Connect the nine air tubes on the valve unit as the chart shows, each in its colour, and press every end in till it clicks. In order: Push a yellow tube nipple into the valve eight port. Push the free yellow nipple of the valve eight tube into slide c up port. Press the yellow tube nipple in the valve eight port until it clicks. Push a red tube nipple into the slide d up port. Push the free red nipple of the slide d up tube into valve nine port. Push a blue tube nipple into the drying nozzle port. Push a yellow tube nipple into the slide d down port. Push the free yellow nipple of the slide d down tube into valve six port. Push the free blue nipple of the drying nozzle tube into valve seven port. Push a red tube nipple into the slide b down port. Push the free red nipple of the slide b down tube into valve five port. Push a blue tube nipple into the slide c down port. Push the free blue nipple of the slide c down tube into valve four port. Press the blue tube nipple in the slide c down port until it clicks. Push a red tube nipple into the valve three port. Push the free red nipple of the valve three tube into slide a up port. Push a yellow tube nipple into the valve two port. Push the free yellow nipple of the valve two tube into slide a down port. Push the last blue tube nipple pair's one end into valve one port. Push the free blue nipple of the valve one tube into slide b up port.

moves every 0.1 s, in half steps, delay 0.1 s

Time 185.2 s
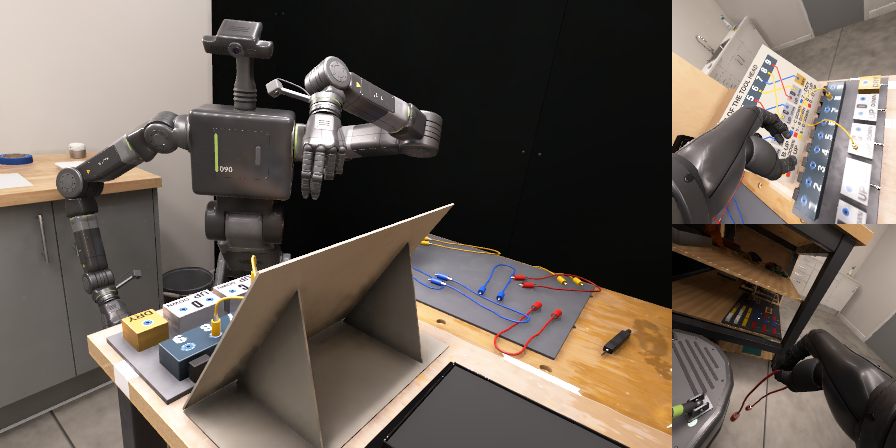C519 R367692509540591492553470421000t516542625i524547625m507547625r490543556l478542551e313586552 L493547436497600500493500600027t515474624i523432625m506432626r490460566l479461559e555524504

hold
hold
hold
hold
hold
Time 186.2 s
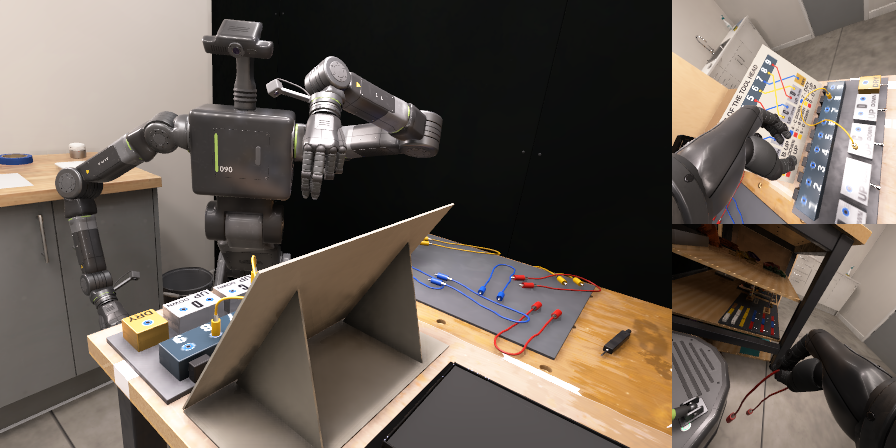C519 R367691504540591491552470420000t516542625i524547625m507547625r490543556l478542551e313586551 L493547436497600500493500600027t515474624i523432625m506432626r490460566l479461559e555524504

R499474398496508502500e497496456
R499466384496510502500e497494452
R497456376496512502500e497490450
R496444368496514502500e497486446
R496432364494514502500e497480444
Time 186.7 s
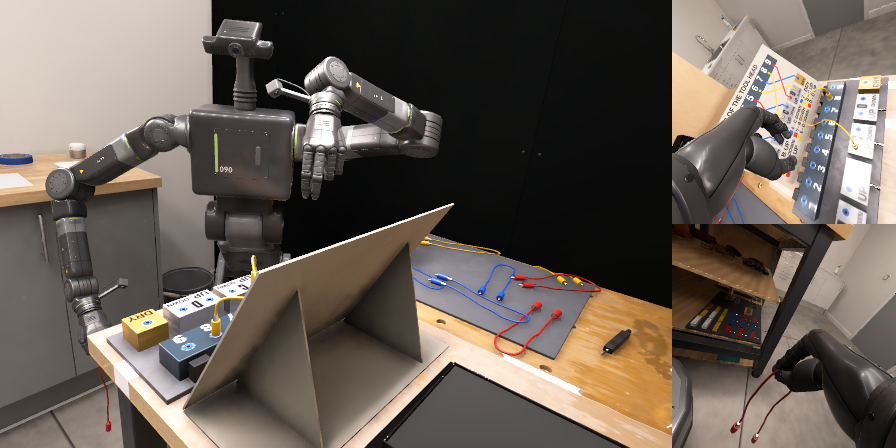C519 R366685478538591486546468417000t516542625i524547625m507547625r490543556l478542551e312585540 L493547436497600500493500600027t515474624i523432625m506432626r490460566l479461559e555524503

R500424366494514502500e497478444
R500412366494514502500e497472444
R501404372494514502500e495468446
R499394378494514502500e495464450
R501380380494514504500e496462458
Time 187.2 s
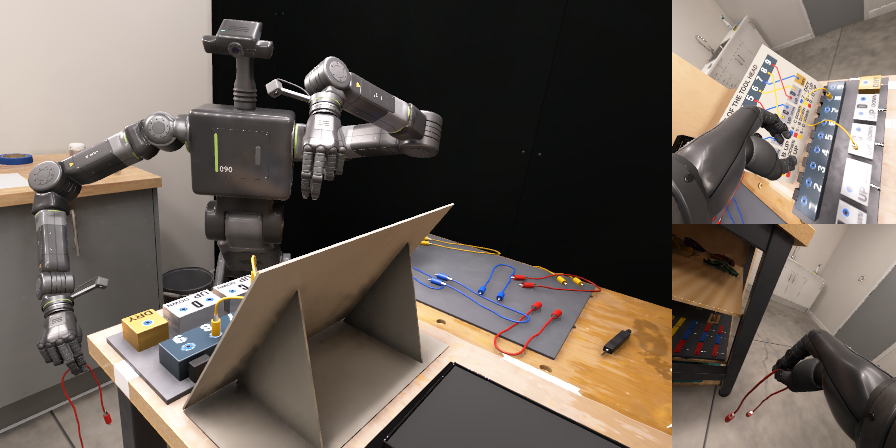C519 R365665443534591477536465414000t516542625i524547625m507547625r490543556l478542551e312579525 L493547436497600500493500600027t515474624i523432625m506432626r490460566l479461559e555524504

R503354378492514504500
R507340386492512504500
R507338404494512504500
R505346426494510504500
R505362446494508504500
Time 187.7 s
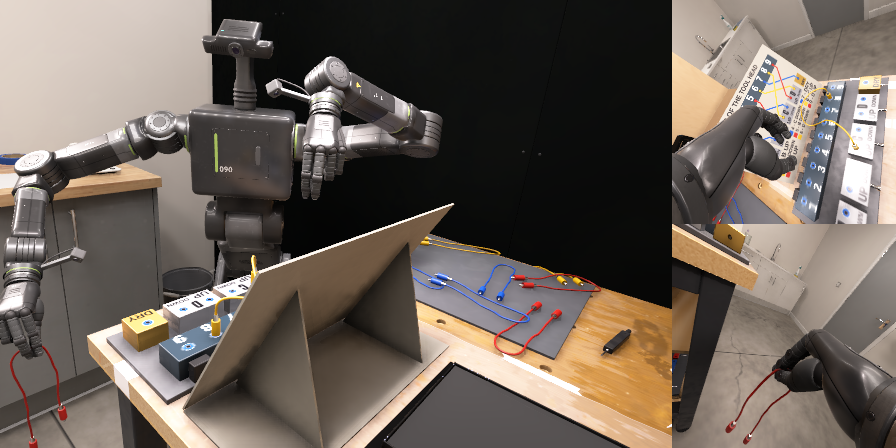C519 R366629414528591469527461412000t516542625i524547625m507547625r490543556l478542551e311570516 L493547436497600500493500600027t515474624i523432625m506432626r490460566l479461559e555524503

R504388464494506502500
R504414478
R502440488498502502500
R504464494
hold
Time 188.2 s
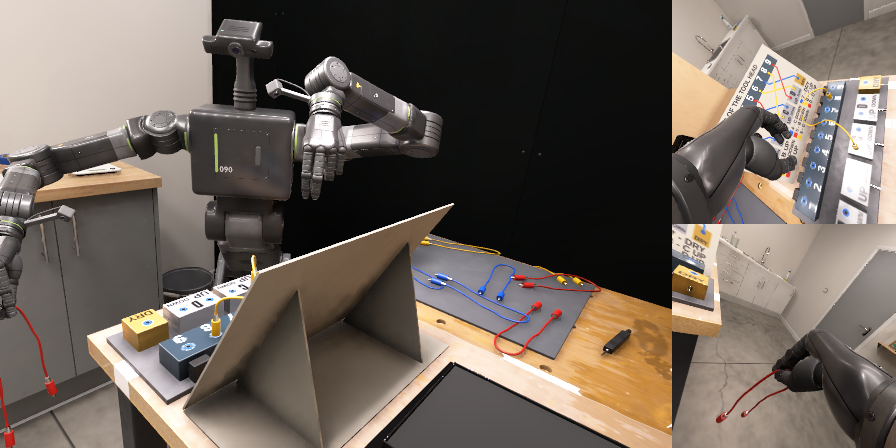C519 R367603404525590464524459412000t516542625i524547625m507547625r490543556l478542551e311565511 L493547436497600500493500600027t515474624i523432625m506432626r490460566l479461559e555524504

R502494502
hold
hold
hold
hold
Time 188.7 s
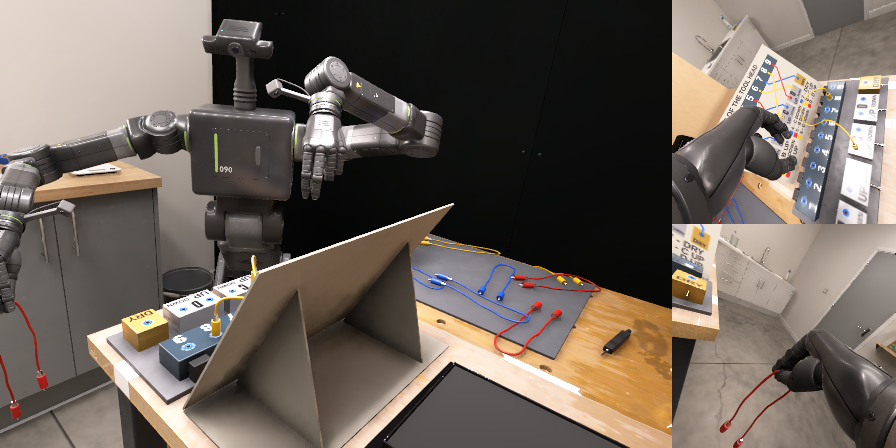C519 R367601404524590464524459412000t516542625i524547625m507547625r490543556l478542551e311564511 L493547436497600500493500600027t515474624i523432625m506432626r490460566l479461559e555524504

hold
R502498502
hold
hold
R502496502
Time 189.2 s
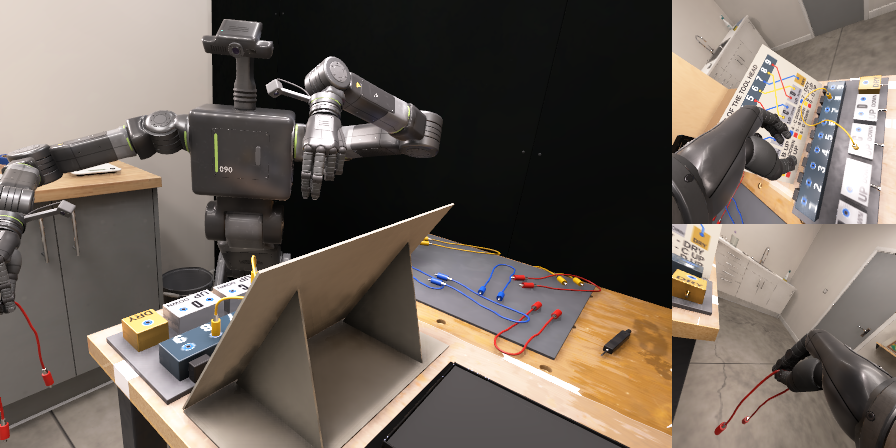C519 R367601404524590464524459412000t516542625i524547625m507547625r490543556l478542551e311565511 L493547436497600500493500600027t515474624i523432625m506432626r490460566l479461559e555524504

hold
R502490500
R502478498
R504460494498502500500
R504440492498502502500e498476490
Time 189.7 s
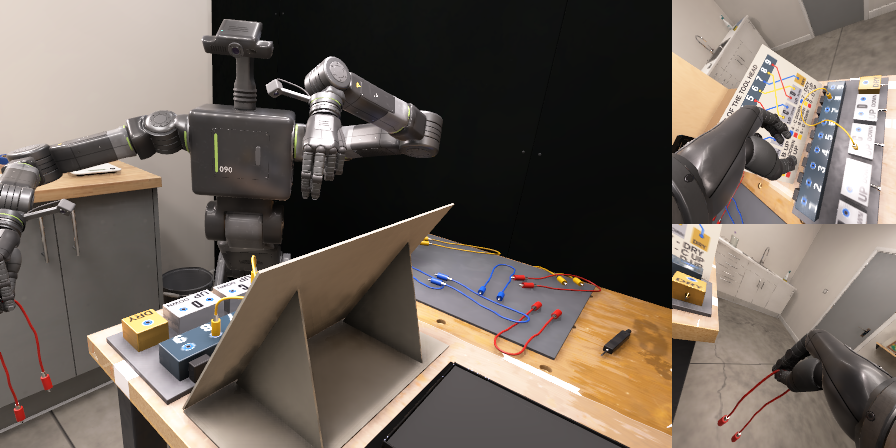C519 R367600404524590464524459412000t516542625i524547625m507547625r490543556l478542551e311564511 L493547436497600500493500600027t515474624i523432625m506432626r490460566l479461559e555524504

R506420494500502502500e498468486
R504400496500502504500e498464486
R508386500500502504500e500464484
R508374506498502504500e500458484
R508364516498502504500e500452486
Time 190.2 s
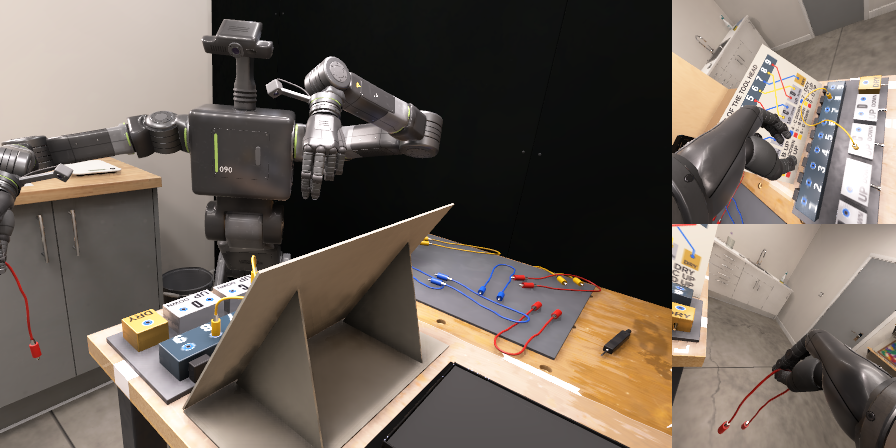C519 R368579402522590463523459412000t516542625i524547625m507547625r490543556l478542551e311557507 L493547436497600500493500600027t515474624i523432625m506432626r490460566l479461559e555524504

R508354528498500504500e500446488
R508352542498500504500e498446494
R509352556498498504500e496444500
R507356566498498504500e496444504
R505362578500498506500e498446504
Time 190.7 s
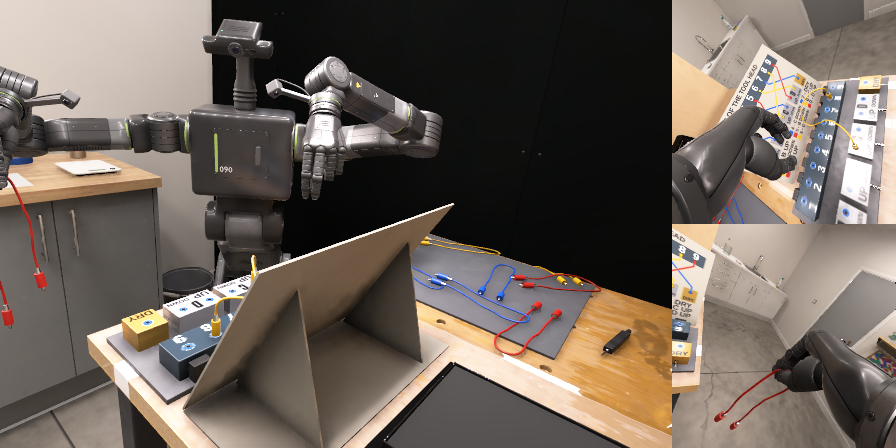C519 R370544409519590461524458413000t516542625i524547625m507547625r490543556l478542551e311544505 L493547436497600500493500600027t515474624i523432625m506432626r490460566l479461559e555524504

R503378584500498506500e496450510
R501388590e494454514
R499402590498498504500e496456520
R497418588e494462522
R497436580500498504500e494468522
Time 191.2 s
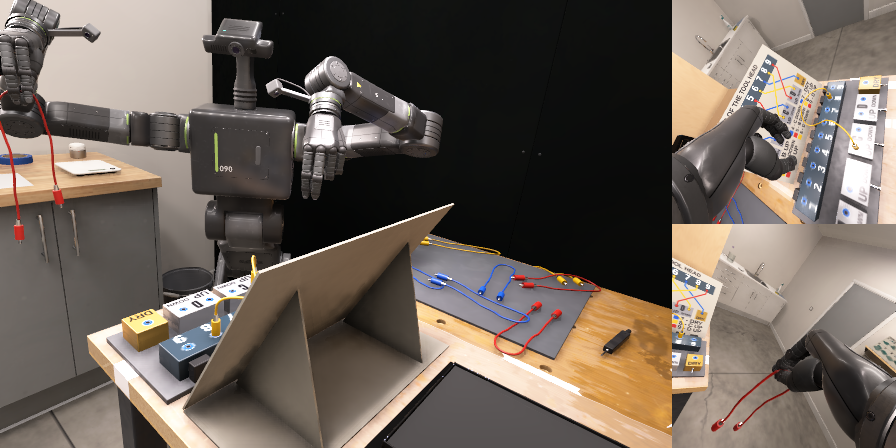C519 R370513431515590460527457414000t516542625i524547625m507547625r490543556l478542551e310531508 L493547436497600500493500600027t515474624i523432625m506432626r490460566l479461559e555524504

R497446570
R497462556500498502500
R496474542
R498484524
hold
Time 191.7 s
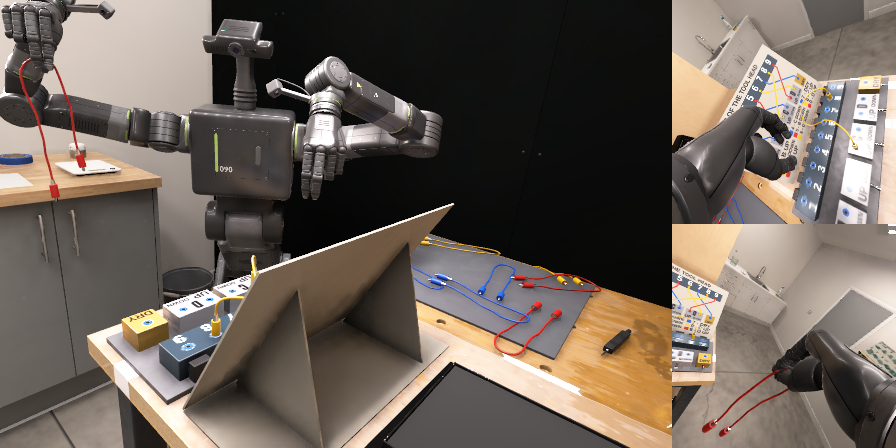C519 R369501447514591460529458414000t516542625i524547625m507547625r490543556l478542551e308525513 L493547436497600500493500600027t515474624i523432625m506432626r490460566l479461559e555524504

hold
hold
R502498502
hold
hold
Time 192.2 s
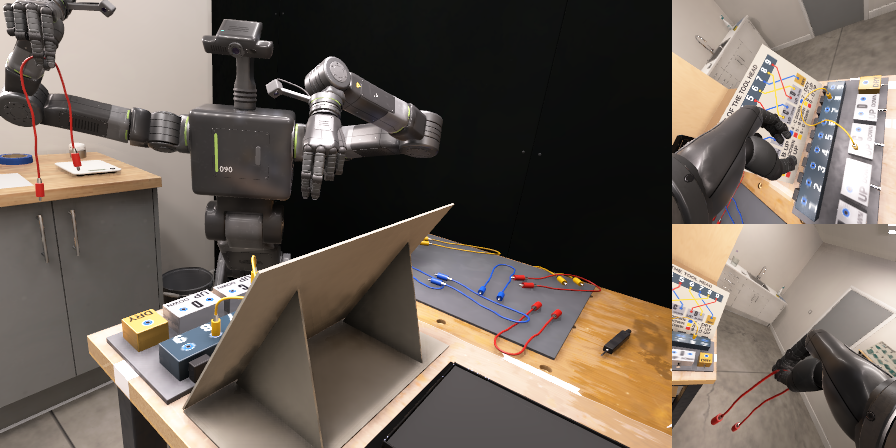C519 R369501448514591460529458414000t516542625i524547625m507547625r490543556l478542551e308525513 L493547436497600500493500600027t515474624i523432625m506432626r490460566l479461559e555524504

hold
hold
hold
hold
hold
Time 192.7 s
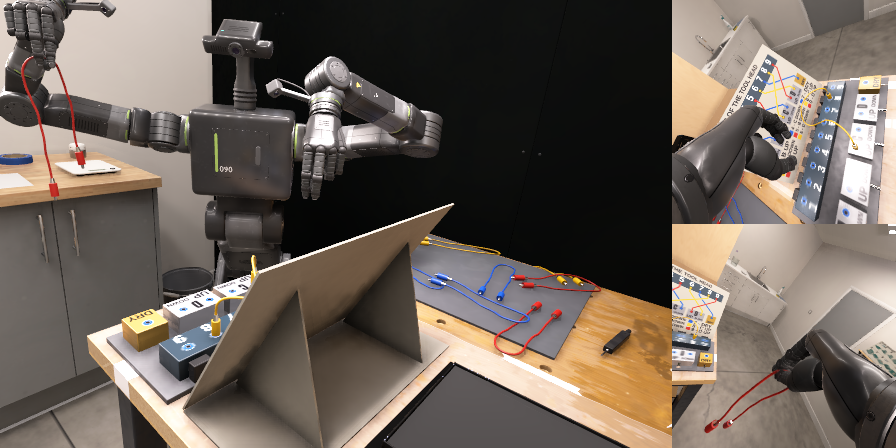C519 R369501448514591460529458414000t516542625i524547625m507547625r490543556l478542551e308525513 L493547436497600500493500600027t515474624i523432625m506432626r490460566l479461559e555524504

hold
hold
hold
hold
hold
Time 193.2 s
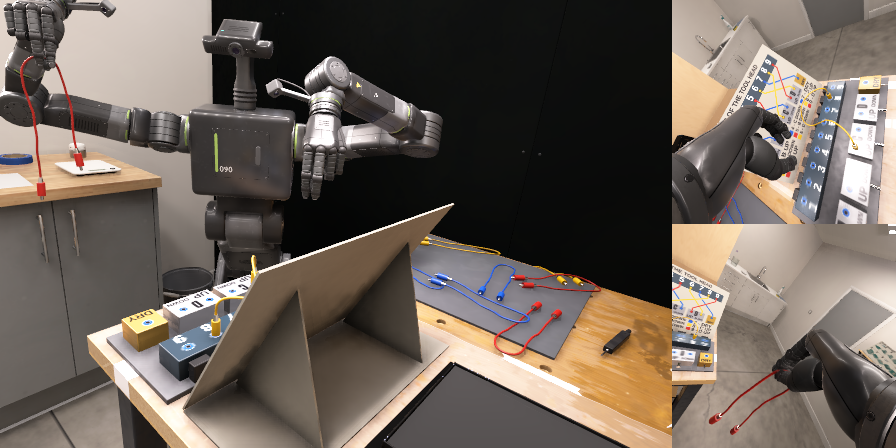C519 R369501448514591460529458414000t516542625i524547625m507547625r490543556l478542551e308525513 L493547436497600500493500600027t515474624i523432625m506432626r490460566l479461559e555524504

hold
hold
hold
hold
hold
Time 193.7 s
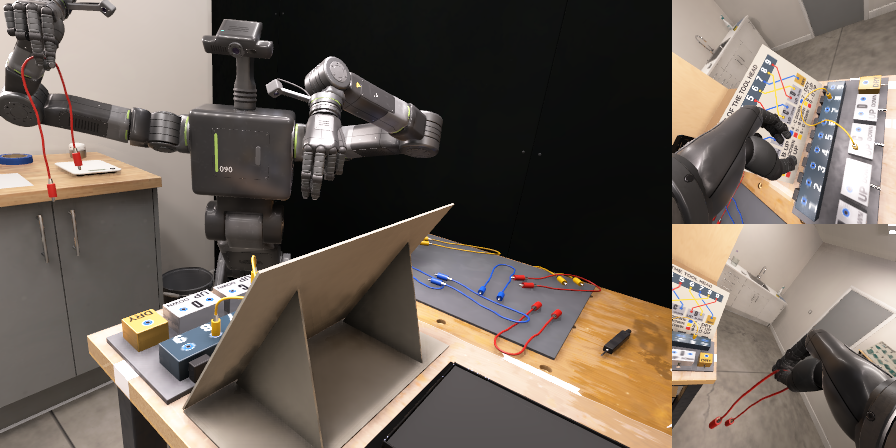C519 R369501448514591460529458414000t516542625i524547625m507547625r490543556l478542551e308525513 L493547436497600500493500600027t515474624i523432625m506432626r490460566l479461559e555524504

hold
hold
hold
hold
hold
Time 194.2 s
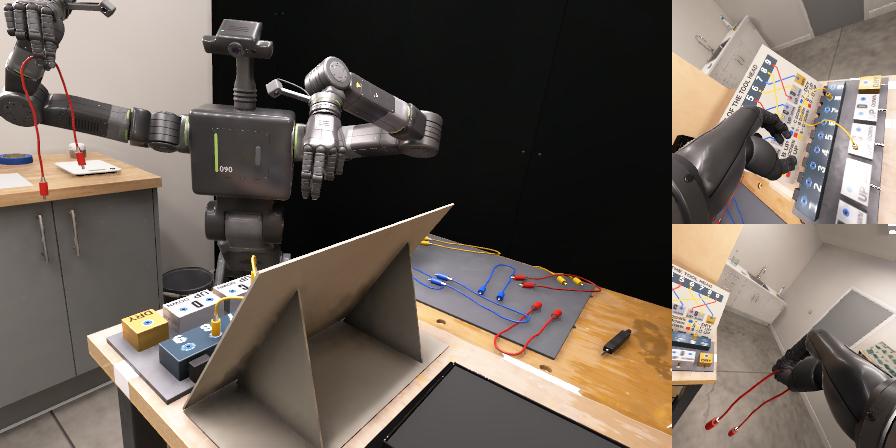C519 R369501448514591460529458414000t516542625i524547625m507547625r490543556l478542551e308525513 L493547436497600500493500600027t515474624i523432625m506432626r490460566l479461559e555524504

hold
hold
hold
hold
hold
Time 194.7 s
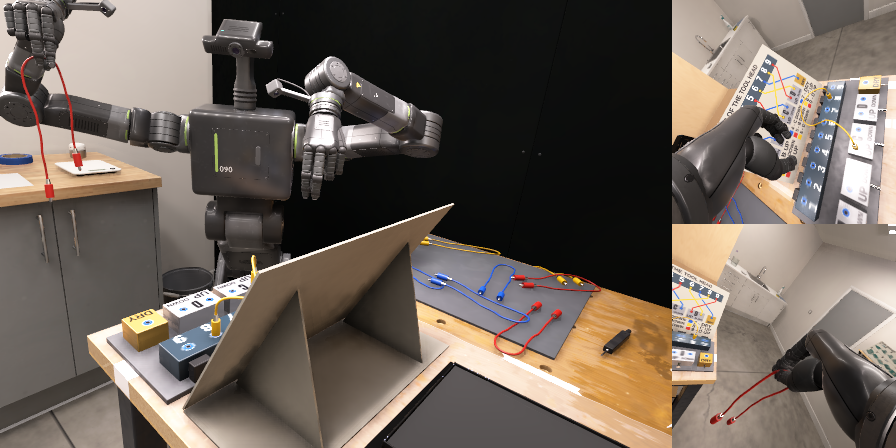C519 R369501448514591460529458414000t516542625i524547625m507547625r490543556l478542551e308525513 L493547436497600500493500600027t515474624i523432625m506432626r490460566l479461559e555524504

hold
hold
hold
hold
hold
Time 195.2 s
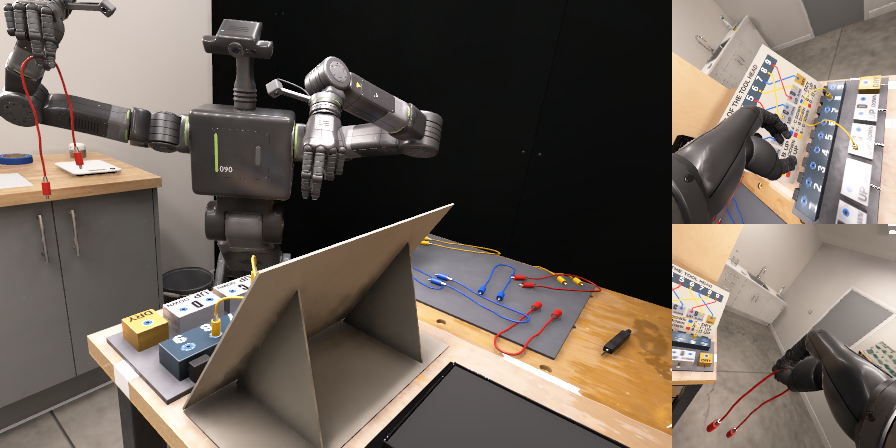C519 R369501448514591460529458414000t516542625i524547625m507547625r490543556l478542551e308525513 L493547436497600500493500600027t515474624i523432625m506432626r490460566l479461559e555524504

hold
hold
hold
hold
hold
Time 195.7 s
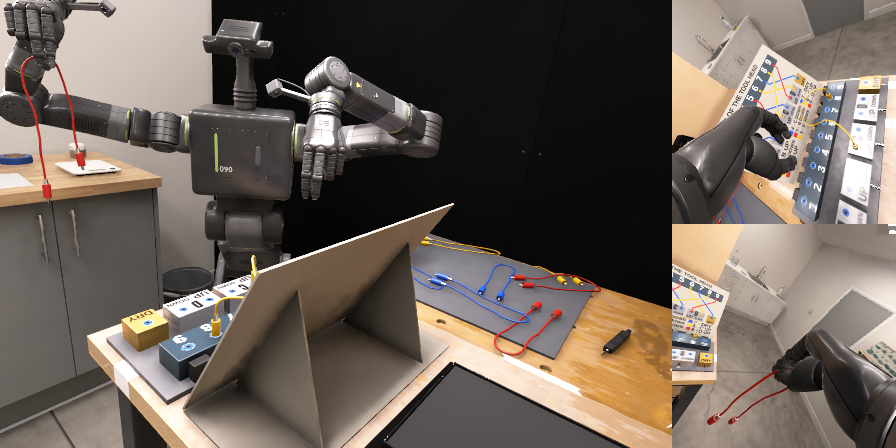C519 R369501448514591460529458414000t516542625i524547625m507547625r490543556l478542551e308525513 L493547436497600500493500600027t515474624i523432625m506432626r490460566l479461559e555524504

hold
R514494506 L524486520498500504500
R530488508498498500500 L548474537494500508500
R548482511498494502500 L571464555490500512500
R556480513498494502500 L577464559490502512500
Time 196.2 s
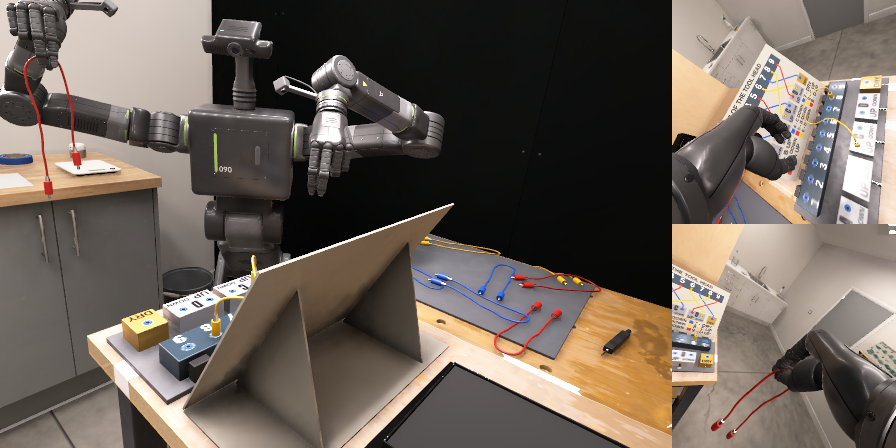C519 R371500448514591460529457414000t516542625i524547625m507547625r490543556l478542551e309524511 L497544439494600498493502600027t515474624i523432625m506432626r490460566l479461559e559525508

R556482511498494500500e520474478 L573464555492502512500
R554482509498494498500 L561470545494502510500
R550482509500494498500 L544476535496500508500
R550482509500494500500 L532482528496500506500
R552482509498494500500 L518488516
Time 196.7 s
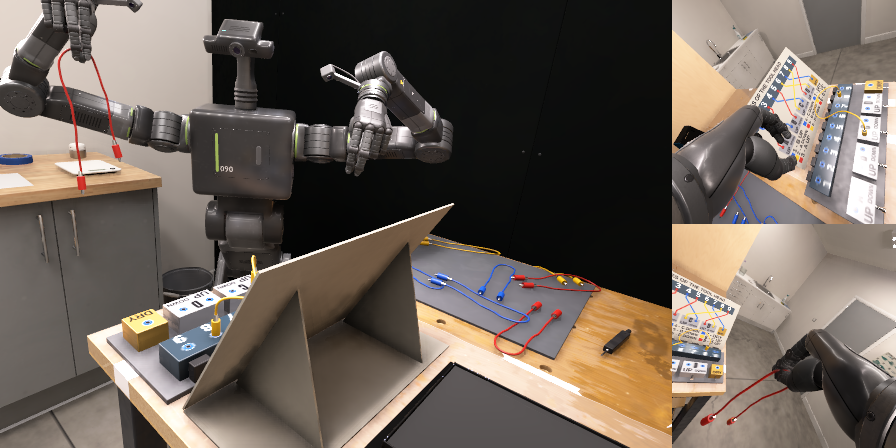C519 R385495451516590460534456417000t516542625i524547625m507547625r490543556l478542551e315518505 L514537451485598491494508599027t515474624i523432625m506432626r490460566l479461559e570529527

R552484509498494500500
R544484507498494498500 L500498500
R538486506
R530488506498498500500
R524492506498498500500
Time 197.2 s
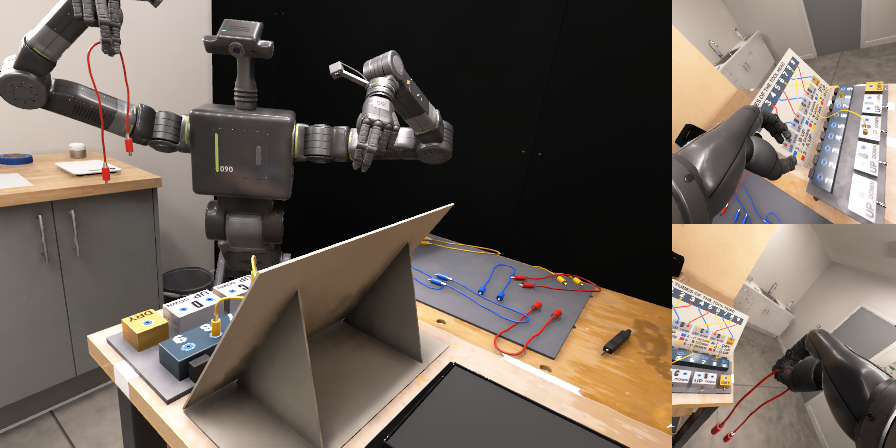C519 R397492452519589459538455419000t516542625i524547625m507547625r490543556l478542551e321513499 L516535453483598490494509599027t515474624i523432625m506432626r490460566l479461559e571530531

R512494504500498500500
hold
hold
hold
hold
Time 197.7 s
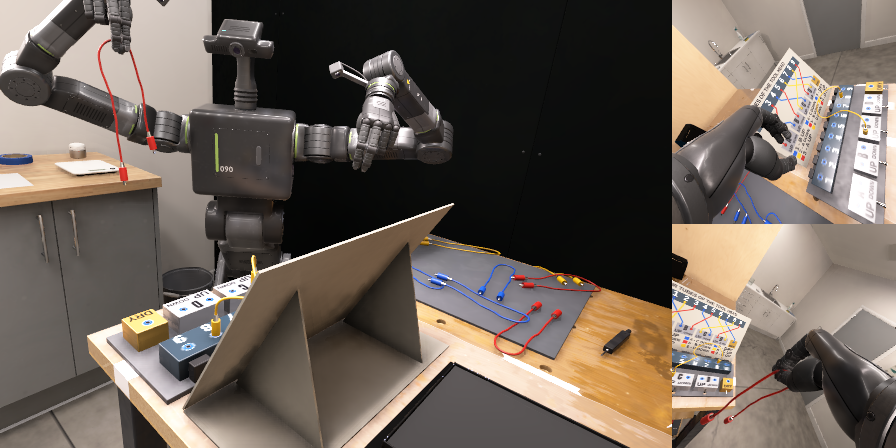C519 R401491453519589459539455419000t516542625i524547625m507547625r490543556l478542551e323511497 L516535453483598490493509599027t515474624i523432625m506432626r490460566l479461559e571530531

hold
R496500500 L502500500
hold
hold
hold
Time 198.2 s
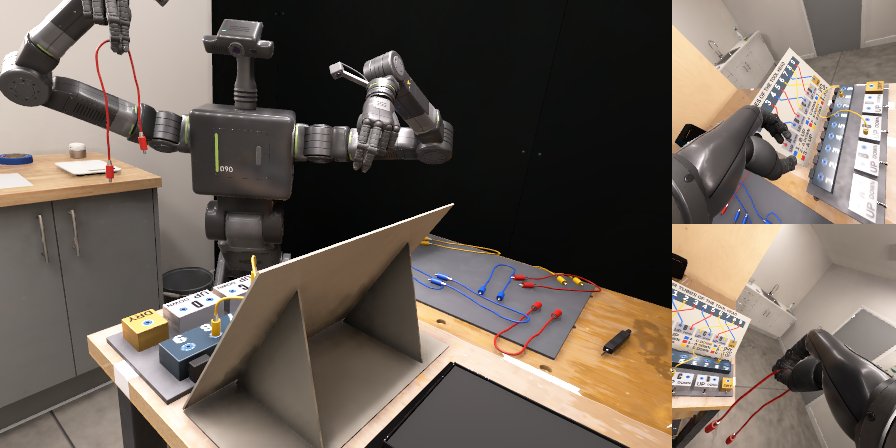C519 R400491453519589459539455419000t516542625i524547625m507547625r490543556l478542551e323511497 L516536453483598490493509599027t515474624i523432625m506432626r490460566l479461559e571530531

B500500501
B500500508
B500500522
B500500538
B501500553
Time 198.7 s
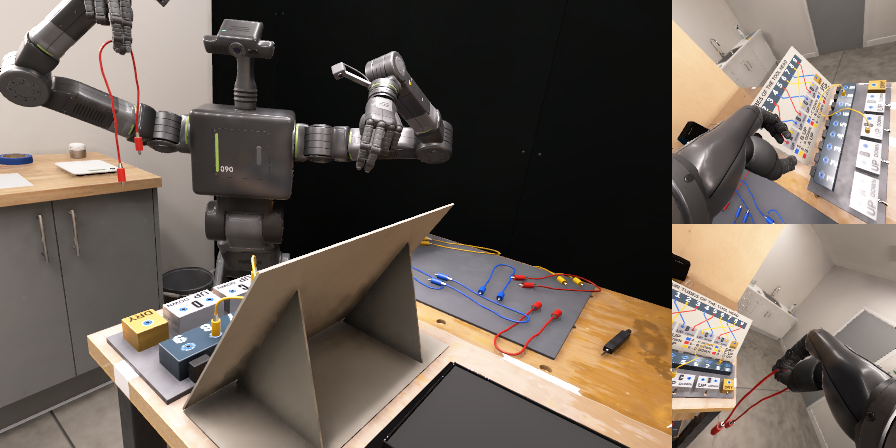C519 R403491452520589460541455420000t516542625i524547625m507547625r490543556l478542551e325511495 L519536455484598490491509599027t515474624i523432625m506432626r490460566l479461559e571530534

B501499563
B501499570
B500500572
B500500570
B500500562
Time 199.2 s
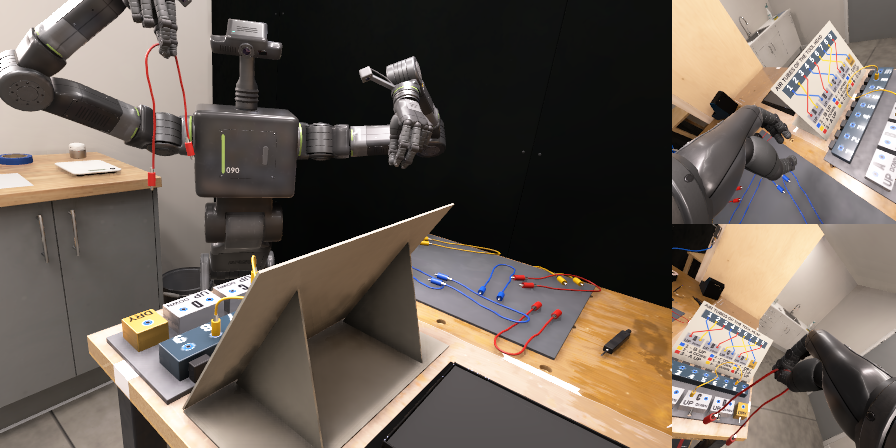C519 R427491447528589465558455432000t516542625i524547625m507547625r490543556l478542551e342511471 L540536475486598486469509595027t515474624i523432625m506432626r490460566l479461559e573530565

B501500552
B501500537
B500499522
hold
B500500501
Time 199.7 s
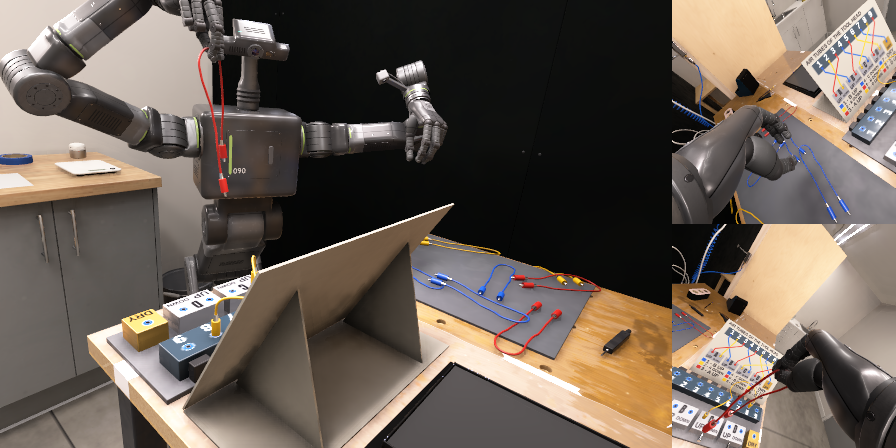C519 R446491447534589470568455442000t516542625i524547625m507547625r490543556l478542551e357511456 L552536494489598484454509588027t515474624i523432625m506432626r490460566l479461559e570530587

B500500502
B500500505
B500500507
B500500508
B500500510
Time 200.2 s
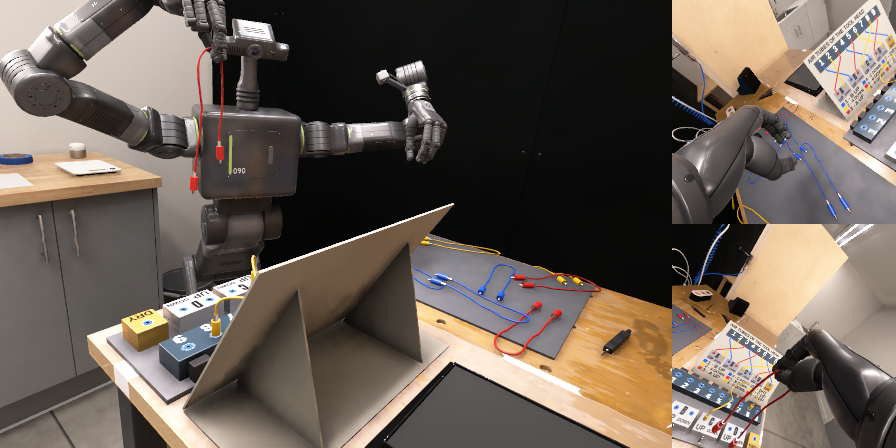C519 R447491447534589471569455443000t516542625i524547625m507547625r490543556l478542551e358511455 L553536495489598484452509588027t515474624i523432625m506432626r490460566l479461559e569530589

B500500512
B500500513
B500500514
B500500515
B501500516
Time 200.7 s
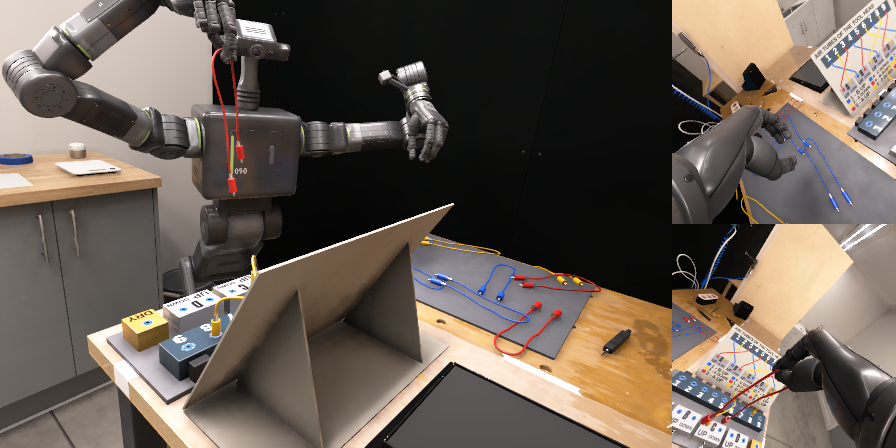C519 R452491447535589472571455446000t516542625i524547625m507547625r490543556l478542551e363511452 L555536500490598483449509585027t515474624i523432625m506432626r490460566l479461559e568530594

B501500517
B500500518
B500500518
B500500518
B500500518
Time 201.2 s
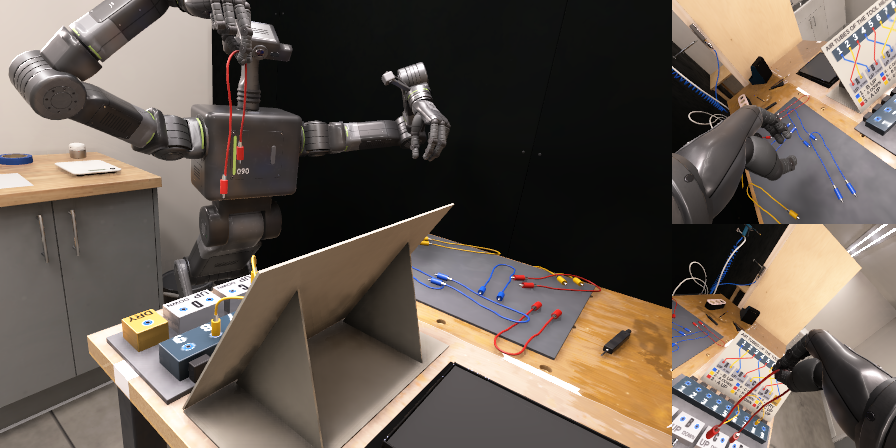C519 R459491448537589475574455450000t516542625i524547625m507547625r490543556l478542551e370511447 L559536507491598483444509582027t515474624i523432625m506432626r490460566l479461559e566530602

B500500518
B500500518
B500500518
B500500517
B500500517
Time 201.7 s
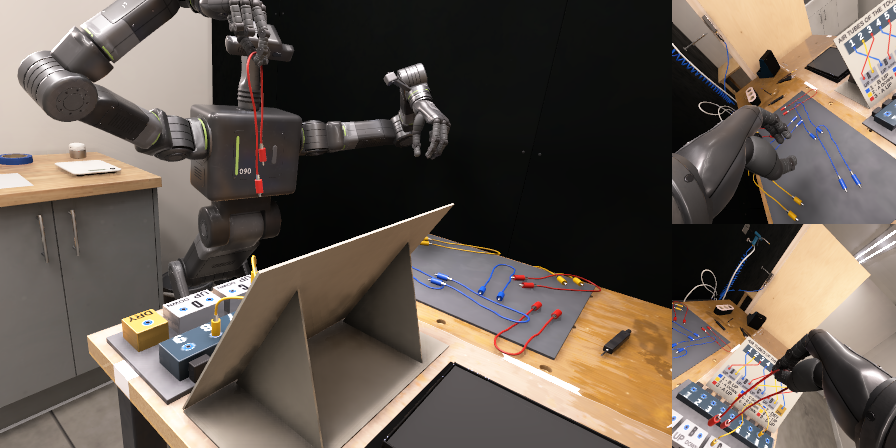C519 R466491450539589477577455455000t516542625i524547625m507547625r490543556l478542551e377511443 L562536516492598482438509578027t515474624i523432625m506432626r490460566l479461559e562530611

B500500516
B500500514
B500500512
B500500512
B500500511
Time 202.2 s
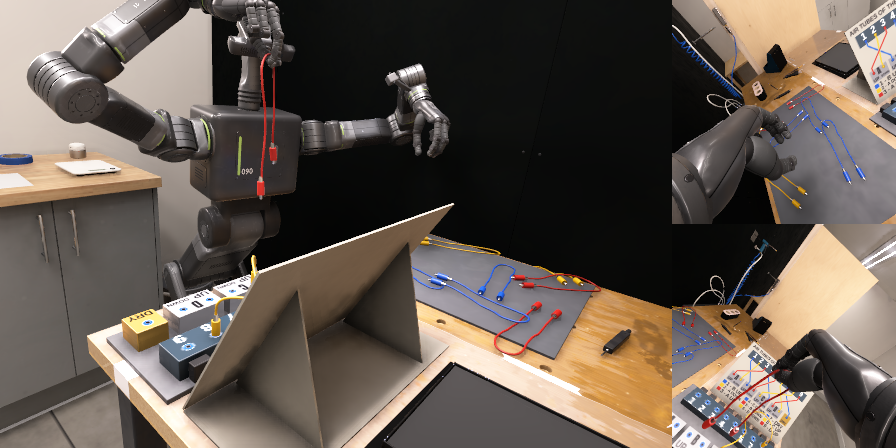C519 R472491452540589479580455460000t516542625i524547625m507547625r490543556l478542551e383511440 L564536522493598482434509575027t515474624i523432625m506432626r490460566l479461559e559530617

B500500509
B500499507
B501499505
B500500503
hold
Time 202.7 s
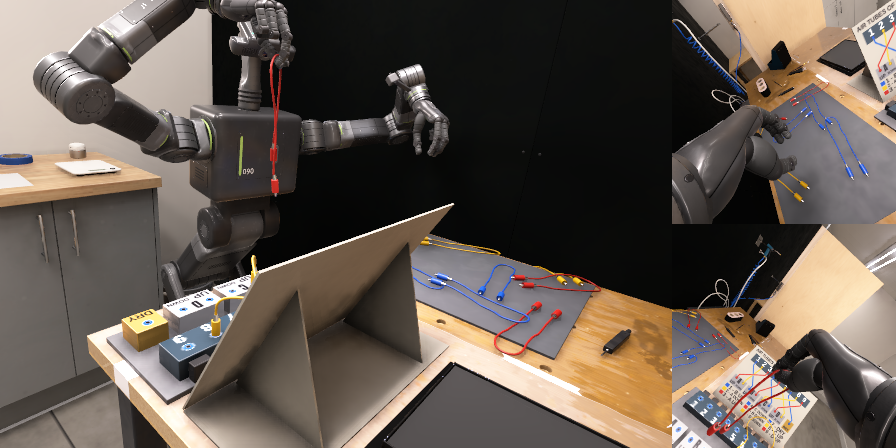C519 R475491453540589480581455462000t516542625i524547625m507547625r490543556l478542551e387511438 L565536526493598482432509573027t515474624i523432625m506432626r490460566l479461559e557530621

hold
B500500501
hold
B501500502
B501500503
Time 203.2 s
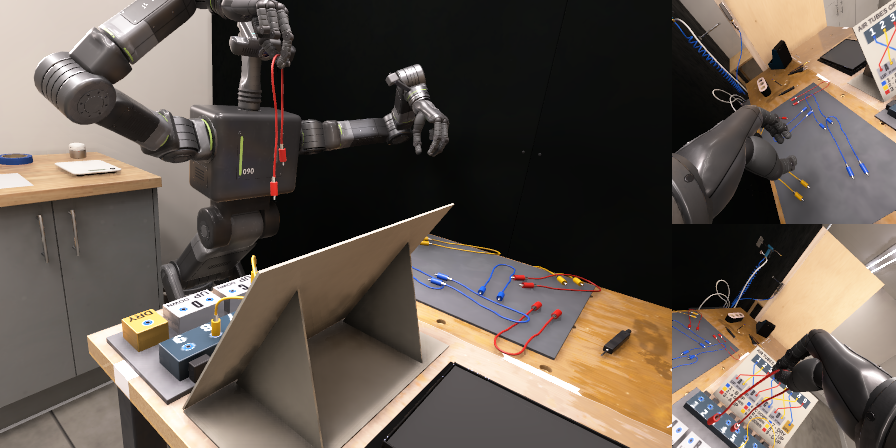C519 R475491453540589481581455463000t516542625i524547625m507547625r490543556l478542551e387511438 L565536527494598482432509572027t515474624i523432625m506432626r490460566l479461559e557530622

B500500504
B500500504
B500500504
B500500505
B500500505
